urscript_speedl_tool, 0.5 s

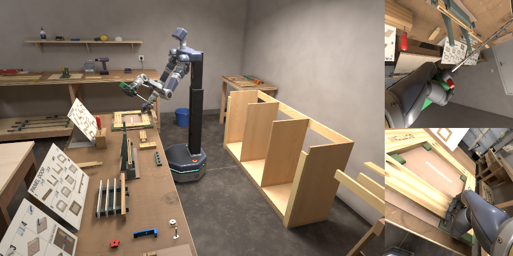R -443 897 2233, 0 100 0, -97 0 -26, 0, tips 18 38 106, 19 54 107, 6 45 65, -10 42 57, -22 41 52. L -411 467 1579, 1 -36 -93, 43 -84 33, 0, tips 15 -36 120, 18 -52 123, 5 -43 120, -12 -45 119, -29 -56 108. Base. Camera 924, 1 42 91, 100 -3 0

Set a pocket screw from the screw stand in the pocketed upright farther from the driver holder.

speedl(in_tool([0.000, 0.000, 0.000, 0.00, 0.00, 0.00]), a=5) # right
rq_move(242) # right
set_thumb([0.000, -0.008, 0.000]) # right
set_index([-0.003, 0.017, 0.001]) # right
set_middle([0.000, -0.004, 0.011]) # right
set_ring([0.000, -0.003, 0.008]) # right
set_little([-0.001, -0.002, 0.006]) # right
speedl(in_tool([0.000, 0.000, 0.000, 0.00, 0.00, 0.00]), a=5) # left
rq_move(255) # left
set_thumb([0.000, 0.000, 0.000]) # left
set_index([-0.001, 0.001, 0.001]) # left
set_middle([0.000, 0.000, 0.000]) # left
set_ring([0.000, 0.000, 0.000]) # left
set_little([0.000, 0.000, 0.000]) # left
set_base([0.000, 0.000, 0.000])
